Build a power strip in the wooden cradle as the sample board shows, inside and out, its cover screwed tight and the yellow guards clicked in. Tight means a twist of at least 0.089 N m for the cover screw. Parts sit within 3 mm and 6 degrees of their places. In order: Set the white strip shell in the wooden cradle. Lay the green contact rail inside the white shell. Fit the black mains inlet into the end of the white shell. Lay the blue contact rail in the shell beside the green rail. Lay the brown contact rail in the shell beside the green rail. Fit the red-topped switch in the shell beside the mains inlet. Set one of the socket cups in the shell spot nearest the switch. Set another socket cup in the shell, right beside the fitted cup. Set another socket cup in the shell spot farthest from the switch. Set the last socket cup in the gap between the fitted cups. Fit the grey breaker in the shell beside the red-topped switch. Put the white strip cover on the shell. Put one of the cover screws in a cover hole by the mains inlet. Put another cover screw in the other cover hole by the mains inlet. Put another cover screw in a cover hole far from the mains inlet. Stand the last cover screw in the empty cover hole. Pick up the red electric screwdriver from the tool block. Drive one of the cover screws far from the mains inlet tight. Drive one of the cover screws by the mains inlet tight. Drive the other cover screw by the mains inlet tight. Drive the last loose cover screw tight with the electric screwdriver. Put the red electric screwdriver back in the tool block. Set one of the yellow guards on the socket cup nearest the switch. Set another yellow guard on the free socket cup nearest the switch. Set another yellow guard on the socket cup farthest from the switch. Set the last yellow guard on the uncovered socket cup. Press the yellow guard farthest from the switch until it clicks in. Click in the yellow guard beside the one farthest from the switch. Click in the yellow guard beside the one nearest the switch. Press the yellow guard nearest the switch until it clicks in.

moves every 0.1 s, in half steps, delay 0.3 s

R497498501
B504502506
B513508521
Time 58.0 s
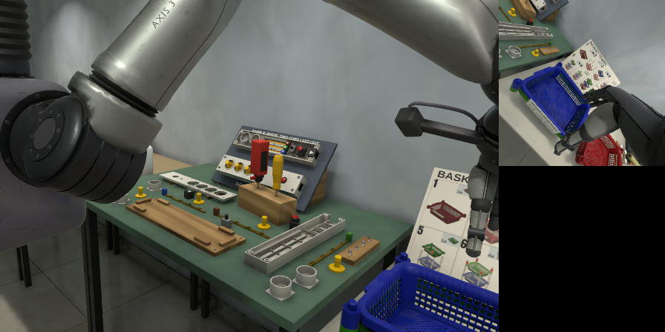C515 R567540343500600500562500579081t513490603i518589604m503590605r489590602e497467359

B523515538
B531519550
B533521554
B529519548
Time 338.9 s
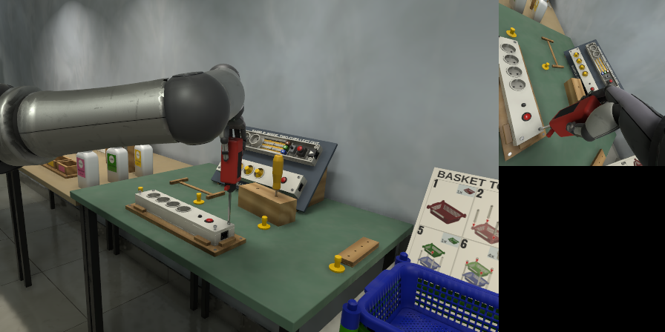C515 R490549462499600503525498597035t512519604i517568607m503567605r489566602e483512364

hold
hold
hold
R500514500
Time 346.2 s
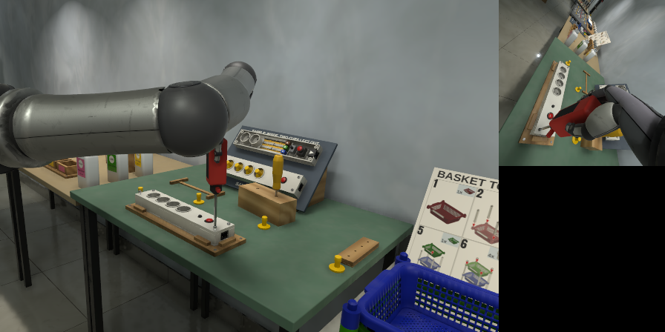C515 R482548453498600501463498593037t513518605i518569607m503566606r489566602e483515360

hold
hold
hold
hold
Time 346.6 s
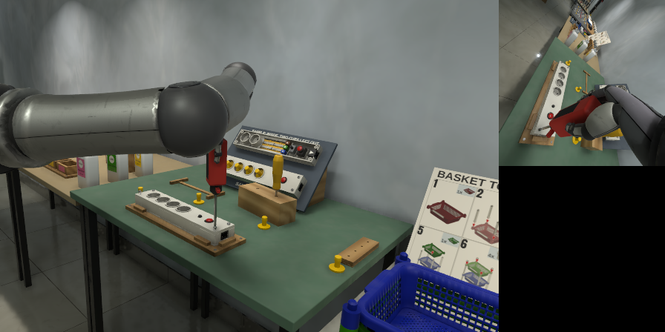C515 R482548453498600501463498593037t513518605i518569607m503566606r489566602e483515360

hold
hold
hold
Rt501535486i500489499m501479493r500494499
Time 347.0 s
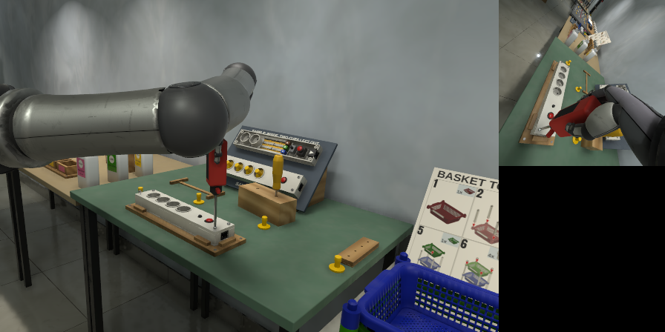C515 R482549453498600501463498593037t513518605i518569607m503566606r489566602e483515360

R500510500t504544477i499482497m501476491r500493499
R500512500i499482497r500492499
Rt504545476i499481497m500475491
hold
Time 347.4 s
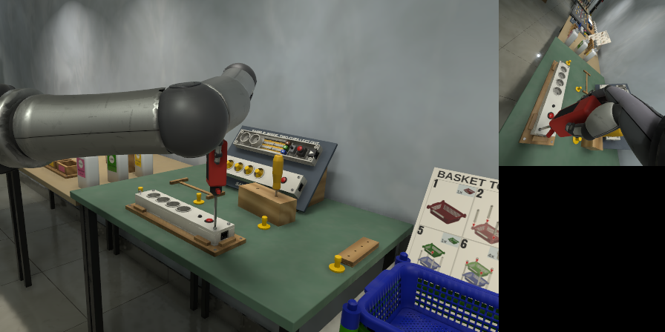C515 R482549453498600501463498593037t513518605i518568607m503566606r489566602e483515360

R499512502
R499512502
hold
R500512500
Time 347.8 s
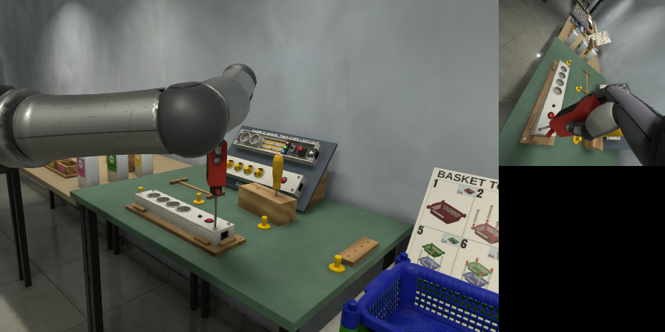C515 R482549453498600501463498593035t513519605i517568607m502566606r489565602e483515360

R500512500
hold
R500512500
Rt502545476m503475491r501492499
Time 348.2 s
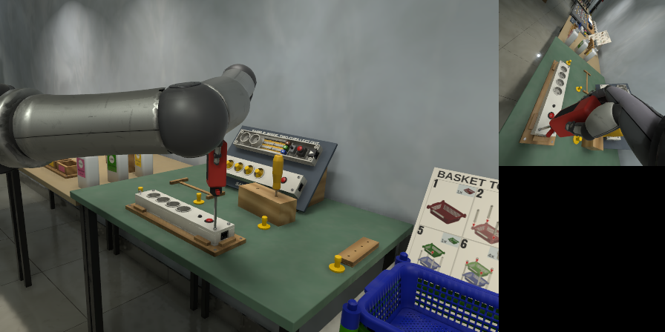C515 R482549453498600501463499593035t513519605i517568607m502566606r489565602e483515360

R500512500
R499512502
hold
hold
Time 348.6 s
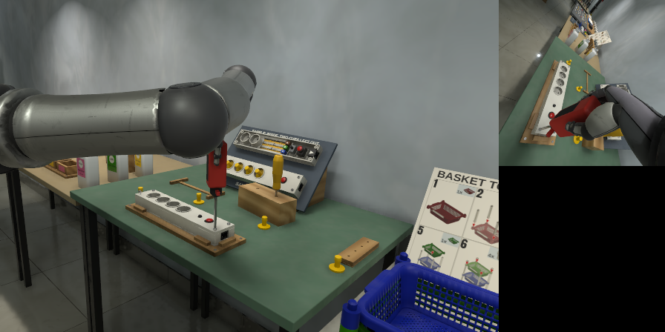C515 R482550453498600501463499593035t513519605i517568607m502566606r489565602e483515360

R500514500
Rt510546476i499485497r500490498
Rt515546476r499490498
R504512502497502501500t520546476i499489498r499490498
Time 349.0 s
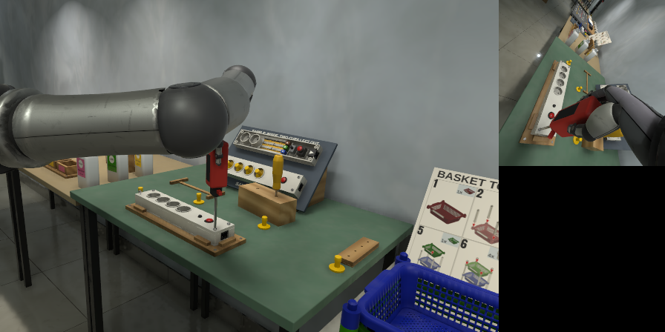C515 R482550453499600501462498593035t507518604i518566607m505566606r490568603e483515360

R504512502t524546476r498489499
Rt526546475i498491498
R502514501
Rt526547474m496475491r498488499
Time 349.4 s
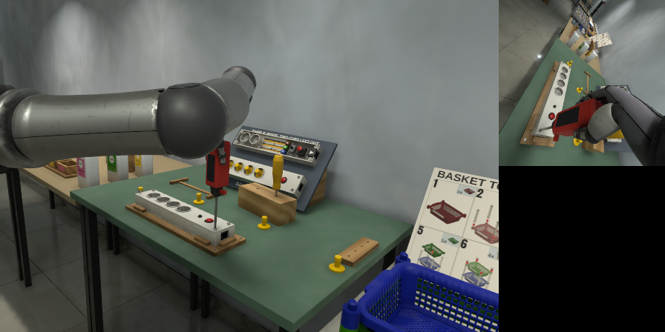C515 R482550453498600502461498592032t497519602i519562606m507566605r491573602e483515360

hold
hold
hold
hold
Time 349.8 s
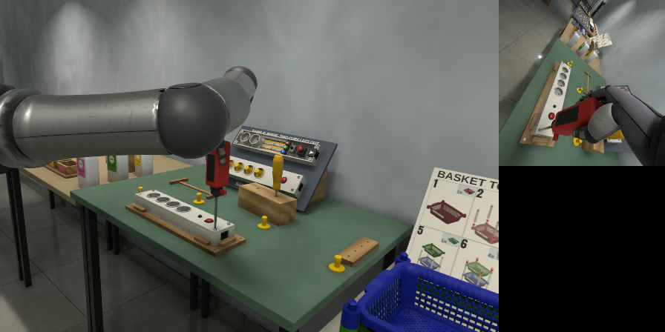C515 R482550453498600502460498592033t499519603i519562606m508567605r490573602e483515360

R504510502497490501500t526547473i498489498m498473491
R504504500497474501500
R504500500497460501500
R503498499497456501500
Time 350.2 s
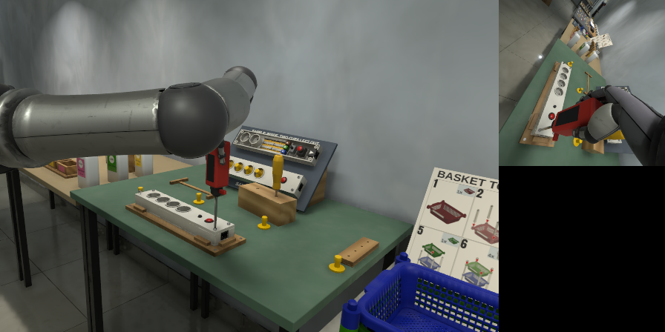C515 R482550453498600502460498592033t499519603i519563606m506567605r488573602e483515360

R503498499497454501500t521547472i497486497r500490499
R501498498500454500500
R501498498500456500500
R501498498500460500500t513546473i499482497m500474491r501492499
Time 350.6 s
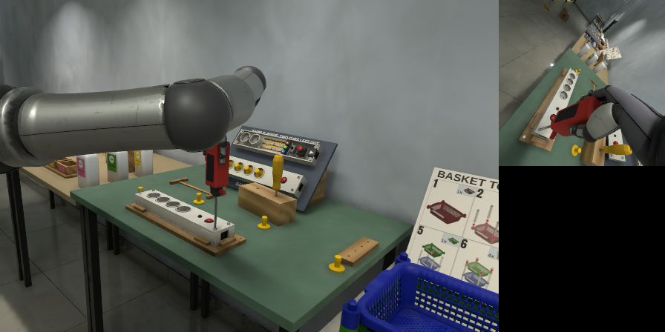C515 R483550453498600500442498581035t507519604i519566606m504567606r488570602e483513364

R500498500500474500500r502492499
Rt508545474
Rt505544475i500480497r501495499
R499496497500502500500t504544475r501498500
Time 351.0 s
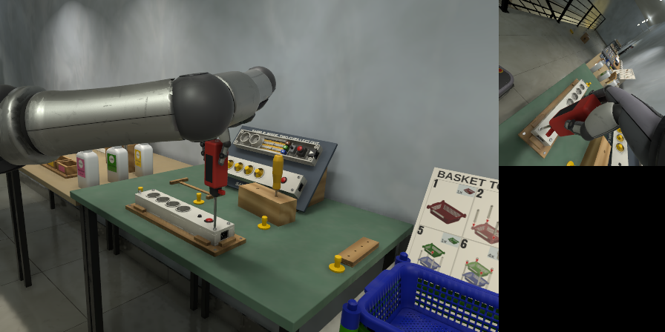C515 R483550453497600499421498562035t518520604i516568606m502566606r487565602e484512370

hold
Rt503544475
hold
R496496498500500500500t502544475r501497499
R496494498500494500500
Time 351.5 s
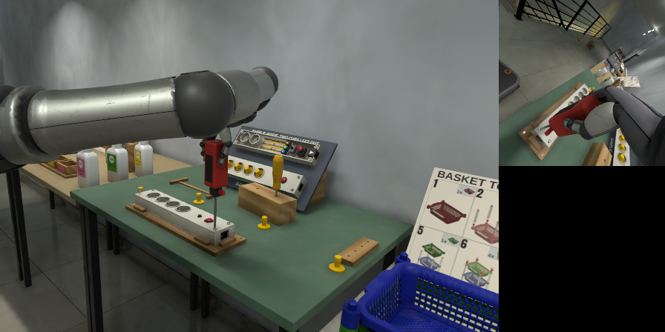C515 R483550453497600499417498556034t520520604i516568606m501565606r488564602e484511372

R498492499500488500500
R498490499500488500500t501544475r501496499
R497486501500488500500
R496484498t499544476r501497500
Rt498544476r501499500
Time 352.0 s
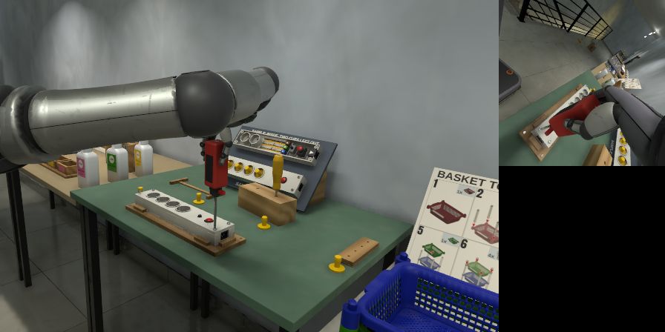C515 R484550452497600499415498553034t519520604i516569606m501565606r488563602e483511373

R496490498501498498500
hold
Rt497544475r501498499
R497496501
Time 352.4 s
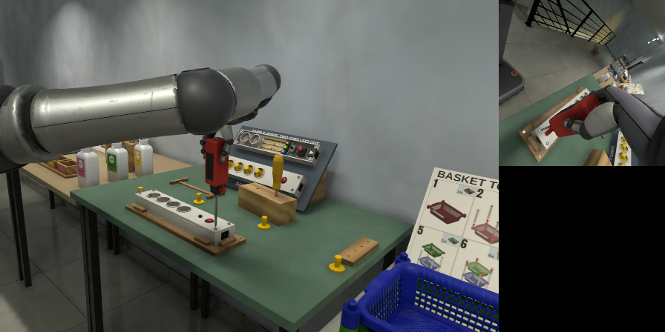C515 R484548452497600499413498549034t519520604i515569606m501565606r489563602e483510375

Ri502480497r501496499
R495494502t497542478i502482497m503479493r501494499
R480484515500504500500t495537484i502486499m503481494r501495499
R461474533500508500500t494533486i502490499m503482494
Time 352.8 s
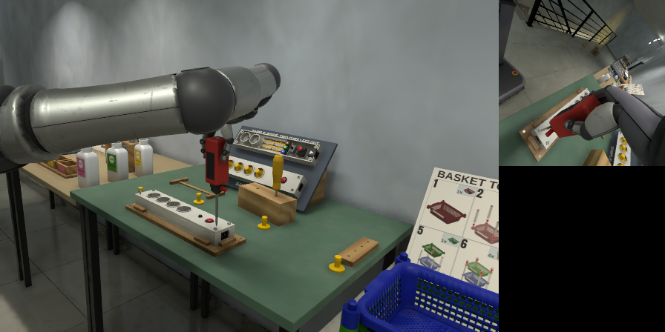C515 R484548452497600499412498548035t517520604i515568606m501565606r489564601e483510375

R432470557500516500500t495531488i502493499r500495499
R408476577500524500500t497529490i501495500m502481494r500496499e493484539
R393484590500530500500t498528491i501497500
R389490594500534500500t499527491i501498500m501481494
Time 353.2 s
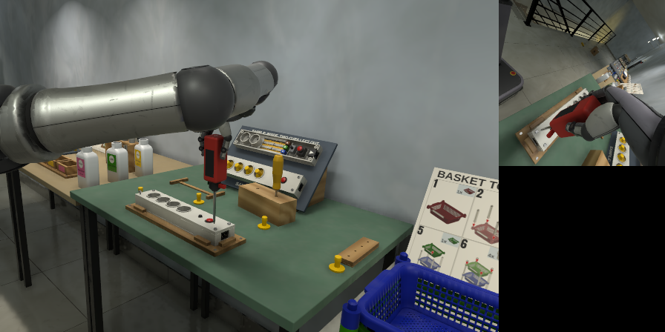C515 R481546455497600499413498550036t512518605i517568606m502566606r489566602e483509376

R389492594502536501500t500526492m500482495r500496499
R389494594502538501500t501526492i500499500
R387496594503538499500t501525493
R389496594501538498500e460462578
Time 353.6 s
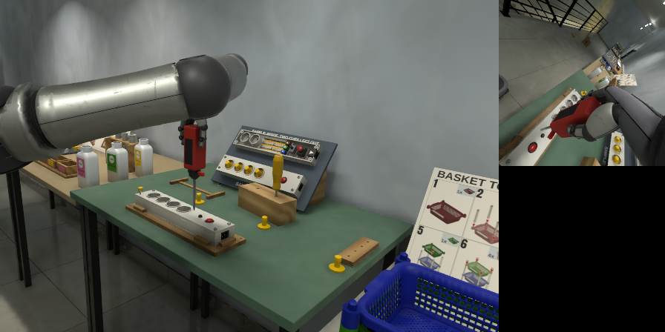C515 R466544469497600498422499563037t509517605i518567606m504566606r489567602e481506384

R389496594501538498500t501524493
R388496596502538501500
R388498596502536501500t501524493
R392500592503532499500
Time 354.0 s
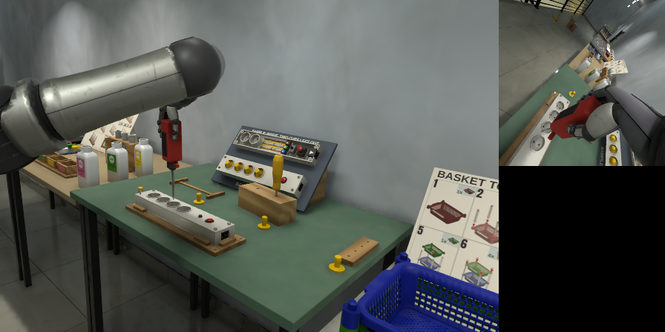C515 R447543485498600499438499578037t509518605i518568606m502566606r489567601e476499395

R407502579503524499500
R429504560503518499500
R457504536
hold
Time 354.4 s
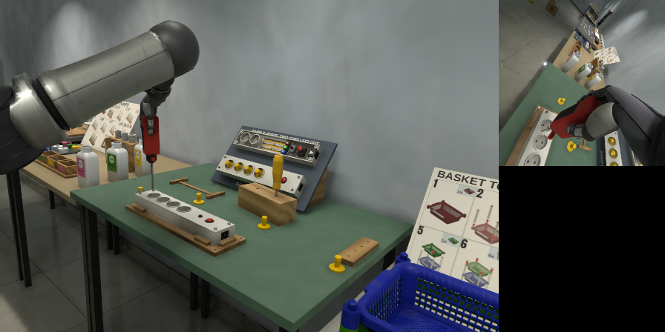C515 R432543499497600499453499588037t510518605i518568606m502566606r489567601e465492411

hold
Rt502524493i499498500
hold
hold
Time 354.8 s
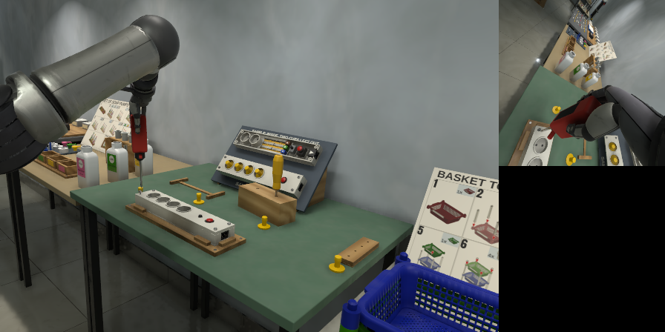C515 R420545509497600500462499592037t510518605i518568606m502566606r489567601e457490418

hold
hold
hold
hold
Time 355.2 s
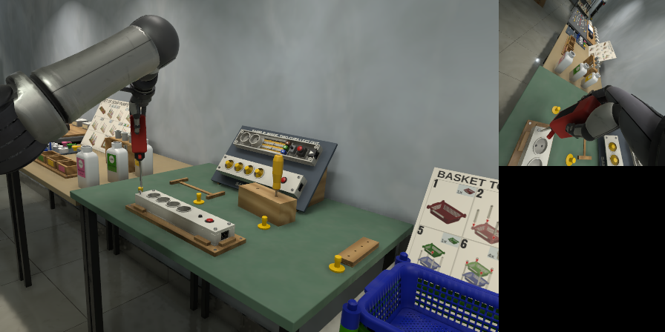C515 R420545509497600500462499592037t512518605i517569606m502566606r489566601e456490418

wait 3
R499498497501500503500
R499498497502500505500
hold
R498498499501500503500
R498496499
Rt499524493r500497500
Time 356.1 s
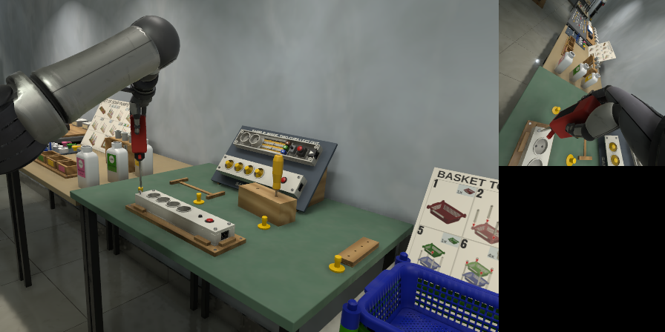C515 R420545509496600501462498593037t512518605i517569606m502566606r489566601e457490418

hold
hold
hold
hold
